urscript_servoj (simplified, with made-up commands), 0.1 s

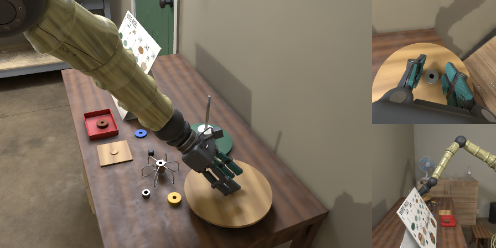R joints 128 20 4 94 -105 -47 -48, 875 -517 82, 39 -66 -64, -86 -50 -1, 47. Torso joints 582. Camera 360 -819 697, 59 54 -60, 70 -72 4
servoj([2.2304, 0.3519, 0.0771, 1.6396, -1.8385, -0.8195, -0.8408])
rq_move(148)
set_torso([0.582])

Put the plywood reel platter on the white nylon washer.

servoj([2.2295, 0.3516, 0.0774, 1.6386, -1.8378, -0.8194, -0.8416])
rq_move(210)
